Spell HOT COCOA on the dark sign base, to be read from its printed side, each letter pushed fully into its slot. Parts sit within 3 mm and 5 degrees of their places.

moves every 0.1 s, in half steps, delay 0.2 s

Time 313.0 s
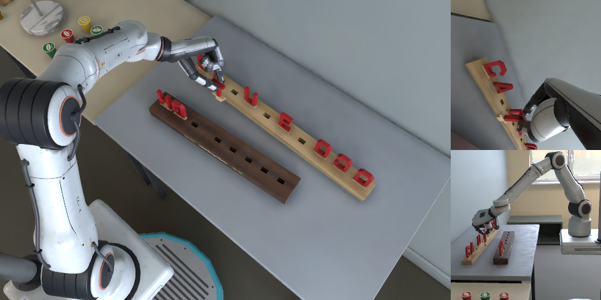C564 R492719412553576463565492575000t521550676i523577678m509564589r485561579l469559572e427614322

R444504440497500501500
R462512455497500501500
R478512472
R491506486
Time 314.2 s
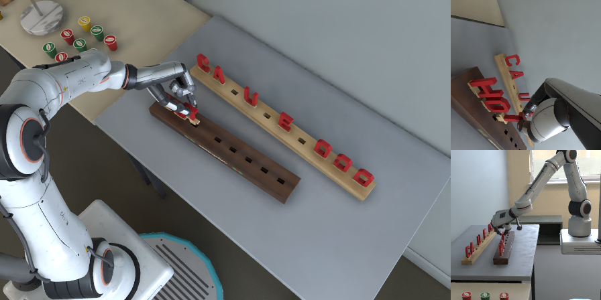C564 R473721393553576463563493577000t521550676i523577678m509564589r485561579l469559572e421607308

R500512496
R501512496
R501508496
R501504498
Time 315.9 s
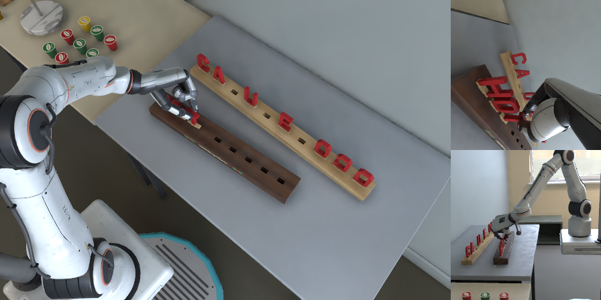C564 R473728393553576462563495577000t521550676i523577678m509564589r485561579l469559572e421609313

hold
hold
Rt504518495i503483494r500501500
Rt503514496i502487496
Rt501504499i501496499r500500499
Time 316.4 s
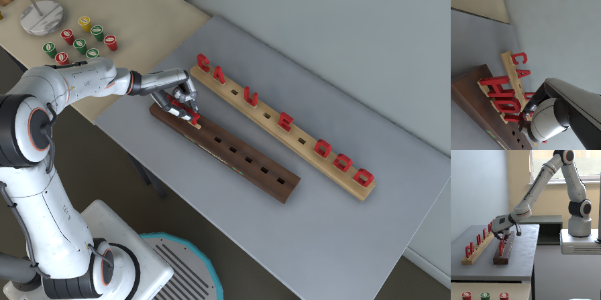C564 R473729393553576462563495577000t520550676i523577678m509564589r485561579l469559572e421609313

R501500496t500499500i500500499r500499500
Rt500498500i500501499
R501498498t501498500i500501500
R501496498t501498500i500502500
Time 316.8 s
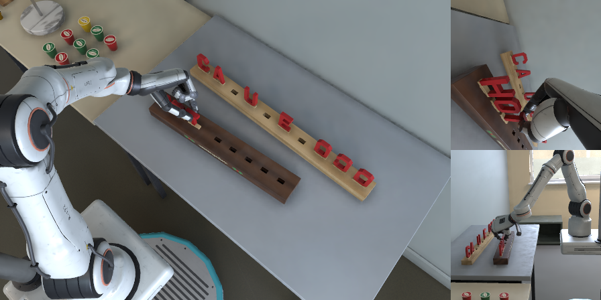C564 R473729393553576462563495577001t520549676i523579679m509564589r486561579l469559572e421609313

R501492498t501495500i499507500m500499502r500500502l500499502
R501472498t500490500i498514500m500500503r500499502l501496504
R502454505t500492500m500498510r500498508l500499506
R505458536500502500500t500497500i499507500m500499506r500498506l502497506
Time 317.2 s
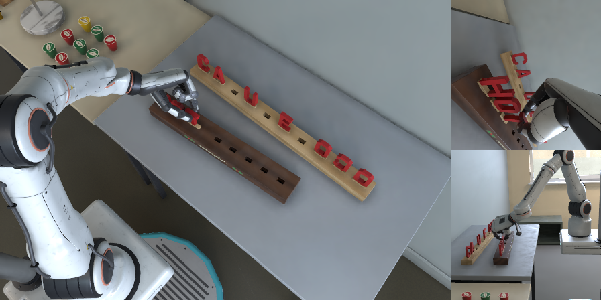C564 R473728393553576462563495577006t521546677i523582678m509564589r486560580l468559572e421609313

R508474569t501500500m500499509l501499508
R511488588500504500500m499500507r500500503
R512492590m499500507r500500503
R511496588501502498500r500500503l501500502
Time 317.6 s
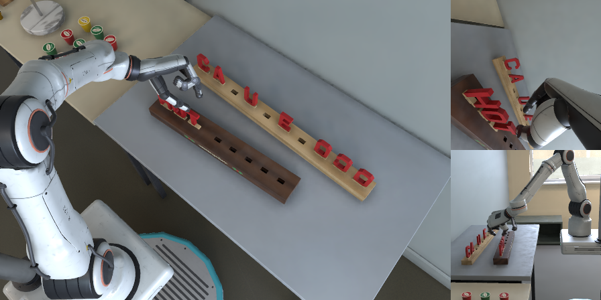C564 R474720402552576461564495577018t521539676i521594678m509562598r486558587l470555580e422610315

R510496585501502498500r500500503
R511498582503502499500r500500503
R510498579503502499500
R509498572
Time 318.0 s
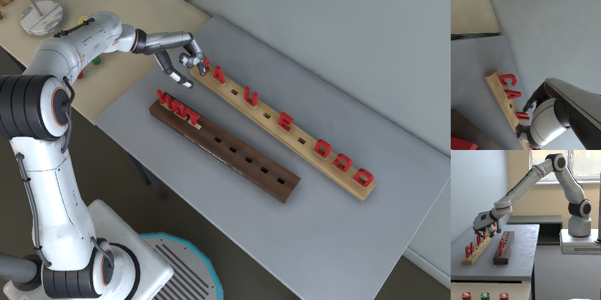C564 R477719421551576459567496574018t521539677i521594678m509561605r486558591l470555585e423619330

R508500567503500499500
R510500564
R508504557503500499500
R505514543
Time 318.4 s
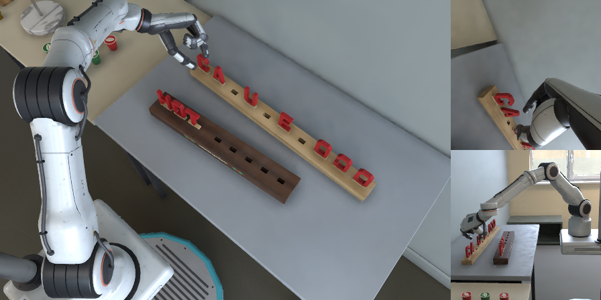C564 R479719439550576458568495573018t521539677i521594678m509562605r486558593l470555585e423631343

R503522527
R502514511
R502502501503500499500
hold
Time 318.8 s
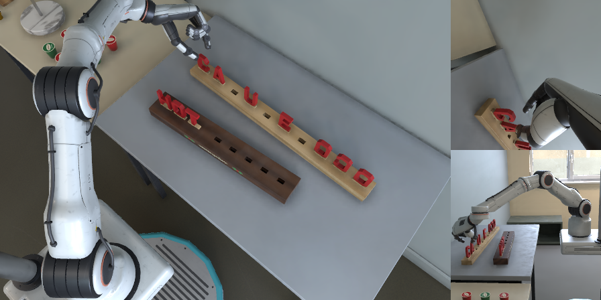C564 R480723449550576458569495573018t521539677i521594678m509562605r486558593l470555585e424641351

hold
R501498498
hold
R499500497t500502500i500496500
R500510496t500505500i500494500
R501520496500498500500i500494500
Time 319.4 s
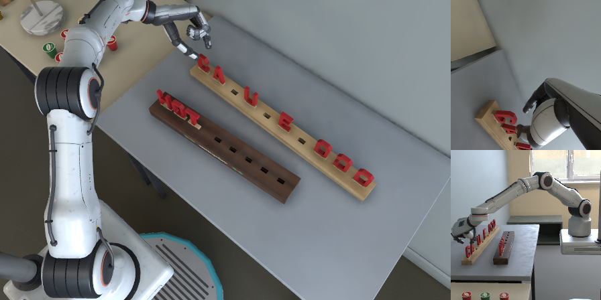C564 R480723450550576458569494572018t521539677i521594678m509562605r486558593l470555585e424642351

R501526496t500504500i501493500m500500501
R501526498t500504500i501494500
R499520497t500504500i501493500
R501510496t500504500i500494500
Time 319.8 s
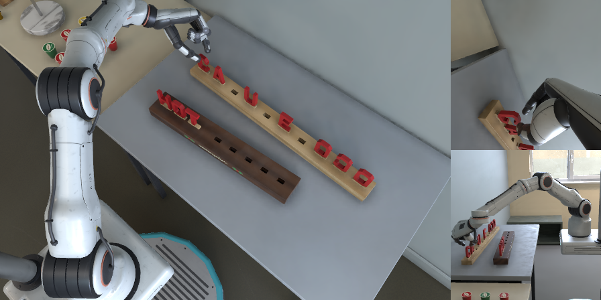C564 R481727449551576459568494573009t522544677i522587679m509562605r486558593l470555585e424642352

R501502496t499504500i500494500
Rt500504500i501493500
R499498497t500501500i500497499
Rt501507498i501491496m500500498r500500499l500500498
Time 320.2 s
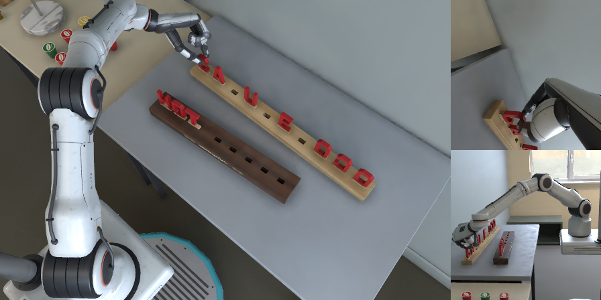C564 R481731449551576459568494573001t521548677i523580679m509562606r486558593l470555585e424644352

Rt502514496i503486494m500499495r500500496l501500496
Rt502519493i503484492
Rt502518494m500500495r500500496l501501496
R501492498t502518494i503481493m500500495r500500496l501501496
